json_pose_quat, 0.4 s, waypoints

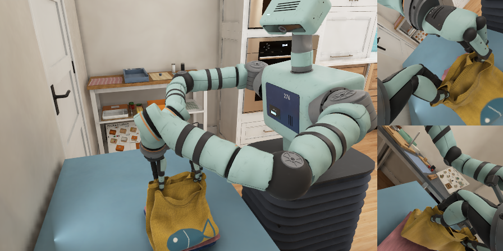R 454 134 179, -2 32 -95, -5 95 32, 2, tips 14 29 105, 19 44 106, 7 44 106. L 556 139 179, -2 26 -96, -5 96 26, 1, tips 13 -27 104, 17 -40 105, 6 -41 104. Base. Camera 628 714 588, -24 -89 -39, -96 27 -2
{"right": {"position": [0.454, 0.134, 0.179], "rotation": [0.006, 0.027, -0.987, -0.161], "gripper": 0.002, "thumb": [0.014, 0.029, 0.105], "index": [0.019, 0.044, 0.106], "middle": [0.007, 0.044, 0.106]}, "left": {"position": [0.556, 0.139, 0.179], "rotation": [0.004, 0.026, -0.991, -0.134], "gripper": 0.001, "thumb": [0.013, -0.027, 0.104], "index": [0.017, -0.040, 0.105], "middle": [0.006, -0.041, 0.104]}, "base": [0.000, 0.000, 0.000]}

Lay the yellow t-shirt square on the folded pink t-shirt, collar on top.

{"right": {"position": [0.455, 0.069, 0.114], "rotation": [0.009, 0.026, -0.953, -0.302], "gripper": 0.000, "thumb": [0.017, 0.060, 0.090], "index": [0.016, 0.024, 0.096], "middle": [0.004, 0.034, 0.100]}, "left": {"position": [0.557, 0.075, 0.114], "rotation": [0.006, 0.027, -0.967, -0.253], "gripper": 0.000, "thumb": [0.016, -0.057, 0.091], "index": [0.015, -0.021, 0.095], "middle": [0.004, -0.033, 0.100]}}
